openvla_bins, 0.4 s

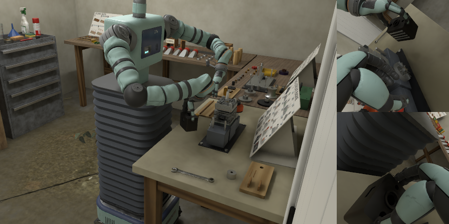R 92 14 1373, -3 91 41, -35 -39 85, 74, tips 13 -4 104, 18 83 105, 3 83 105. L 235 -92 1526, -2 91 40, 28 -38 88, 29, tips 13 -19 104, 18 -60 105, 3 -60 105. Base. Camera 694, 3 -91 -41

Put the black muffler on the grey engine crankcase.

142 109 116 126 180 153 188 128 128 128 128 128 128 128 128 128 82 166 172 129 129 129 90 128 128 128 128 128 128 128 128 128 128 128 128
